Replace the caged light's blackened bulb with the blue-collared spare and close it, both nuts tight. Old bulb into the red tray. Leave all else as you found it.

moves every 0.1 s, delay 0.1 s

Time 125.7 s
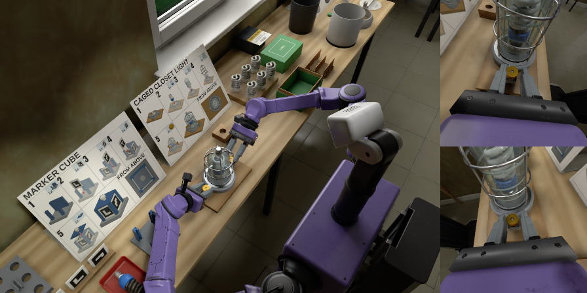C551 R504772456452554431418501557032e612724489 L486771428547555569582500443031e464735306

R494500484 L509500517
R502499488 L500500513
R509499497 L492500503
R514500506 L487500493
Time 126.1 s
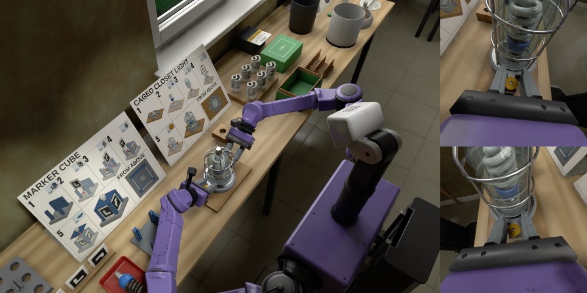C551 R503772452452555431418500557031e612723489 L488772432548555569582500443031e464736311

R515500515 L485500485
R514500517 L486500481
R507500516 L492499482
R499500512 L500499487
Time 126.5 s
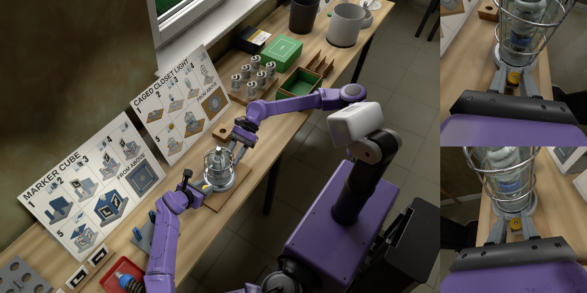C551 R507772456451554432418499558032e616724489 L484772428549554568582499442031e464735306

R491500504 L509499497
R486500493 L513500507
R485500485 L515500515
R486500482 L515500518
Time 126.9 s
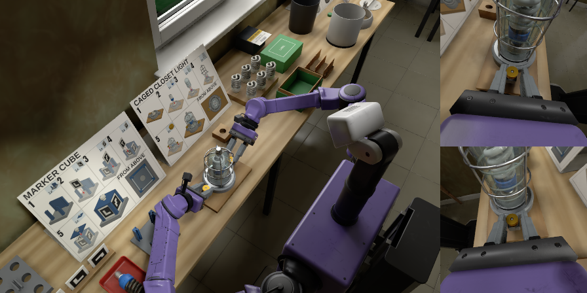C551 R505772457452554431418501557032e613724489 L486771427547555569582500443031e464735306

R493499483 L508500517
R502499488 L501500513
R509499497 L492500503
R514500507 L487500493
